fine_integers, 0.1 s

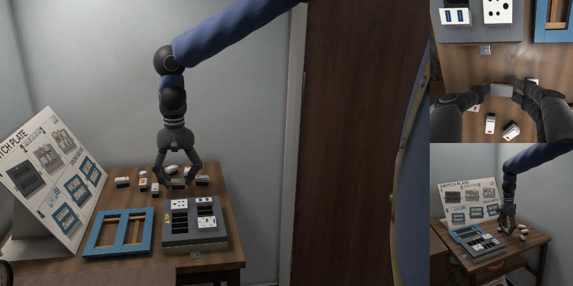R 744 -441 52, 1 0 -100, 89 46 1, 39, tips 0 -32 177, 15 30 178, -15 31 178. Base. Camera 194 372 567, 42 -82 -38, -89 -45 -3
74352,-44141,5249,16221,26743,40,3939,0,-3178,17657,1517,2971,17770,-1517,3051,17792,0,0,0

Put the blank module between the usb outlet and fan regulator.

71221,-41909,8284,16028,26956,-29,2451,0,-2646,17476,1517,2608,17703,-1517,2651,17692,-6,-2,-1
